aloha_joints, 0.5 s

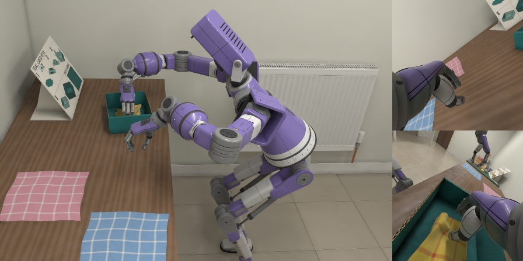R joints 118 47 -80 72 121 -78 -71, 576 -194 47, -1 5 -100, -5 100 5, 51, tips 15 14 124, 21 80 125, 4 80 125, -13 80 122. L joints 147 63 -103 128 59 -71 72, 533 195 132, 14 0 -99, -99 0 -14, 27, tips 15 -26 124, 21 -68 125, 4 -68 126, -13 -68 121. Torso joints 271. Base. Camera 491 1516 1051, -11 -84 -54, -99 10 6
[2.564, 1.093, -1.798, 2.237, 1.024, -1.243, 1.256, 0.28, 0.015, -0.026, 0.124, 0.021, -0.068, 0.125, 0.004, -0.068, 0.126, -0.013, -0.068, 0.121, 2.052, 0.822, -1.395, 1.265, 2.114, -1.360, -1.248, 0.53, 0.015, 0.014, 0.124, 0.021, 0.080, 0.125, 0.004, 0.080, 0.125, -0.013, 0.080, 0.122, 0.271, 0.000, 0.000, 0.000]

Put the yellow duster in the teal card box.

[2.564, 1.093, -1.798, 2.237, 1.024, -1.243, 1.257, 0.28, 0.015, -0.026, 0.124, 0.021, -0.068, 0.125, 0.004, -0.068, 0.126, -0.013, -0.067, 0.122, 2.009, 0.819, -1.392, 1.259, 2.101, -1.333, -1.275, 0.54, 0.015, 0.013, 0.124, 0.021, 0.080, 0.125, 0.004, 0.080, 0.125, -0.013, 0.081, 0.122, 0.271, 0.000, 0.000, 0.000]
